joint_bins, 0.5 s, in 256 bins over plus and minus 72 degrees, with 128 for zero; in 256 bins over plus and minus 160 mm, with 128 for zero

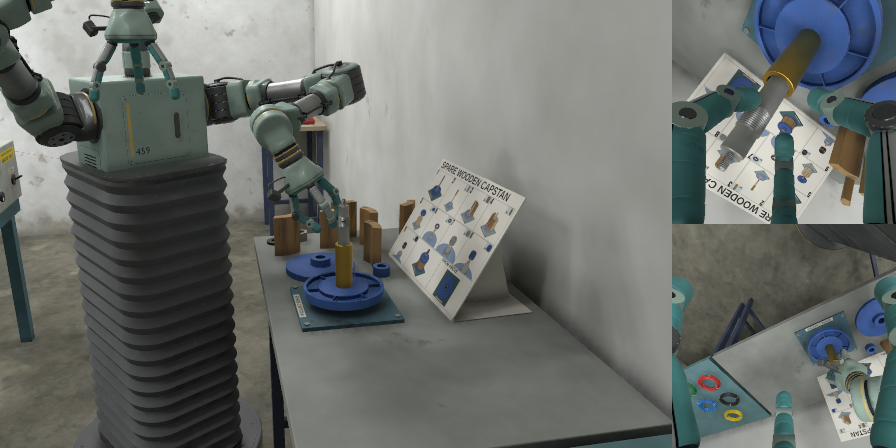R joints 129 35 -80 106 -104 142 115, 350 -158 486, 0 0 -100, 0 100 0, 142, tips 0 -82 147, 71 41 147, -71 41 147. L joints 102 27 -107 113 108 -114 160, 528 168 198, 39 33 -86, -71 -49 -51, 44, tips 0 30 146, 26 -15 147, -26 -15 147. Torso joints 385. Base. Camera 1492 -688 599, -70 64 -30, 67 74 0

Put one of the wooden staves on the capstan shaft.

128 128 128 128 128 128 128 255 128 128 128 128 128 128 128 128 128 126 150 135 154 137 122 78 80 128 128 128 128 128 128 128 128 128 129 128 128 128
